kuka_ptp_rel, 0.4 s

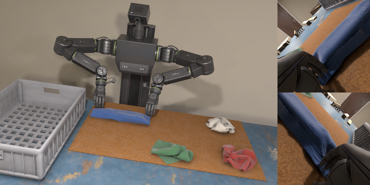R joints 102 52 -125 138 31 -64 95, 432 -142 18, 7 1 -100, 98 18 8, 34, tips 13 16 104, 18 63 105, 3 63 105, -10 63 102, -24 65 92. L joints 102 52 -123 136 30 -63 94, 449 142 24, 11 -2 -99, -98 17 -11, 35, tips 12 -15 104, 18 -63 105, 3 -62 105, -10 -63 102, -23 -65 92. Torso joints 620. Base. Camera 1905 178 807, -91 -7 -41, -12 99 10

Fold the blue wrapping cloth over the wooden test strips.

R: PTP_REL {A1 -0.12, A2 0.09, A3 -0.04, A4 0.21, A5 -0.22, A6 -0.15, A7 0.10}
R: GRIP(34.4)
L: PTP_REL {A1 -0.36, A2 0.25, A3 0.33, A4 0.08, A5 -0.08, A6 -0.12, A7 -0.25}
L: GRIP(34.9)
